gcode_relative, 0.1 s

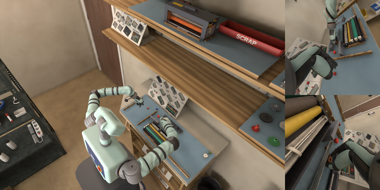R 600 35 32, 37 -10 -92, 26 97 -1, 9, tips 13 25 104, 13 56 105, 5 37 56. L 496 255 151, 0 -1 -100, -58 82 -1, 0, tips 18 -37 68, 15 -39 104, 5 -36 63. Base. Camera -93 -564 1418, 40 53 -74, 78 -63 -3

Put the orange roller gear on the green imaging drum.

T1 G91 G1 X-0.1 Y0.0 Z3.7 A0.0 B0.0 C0.0 S0.0
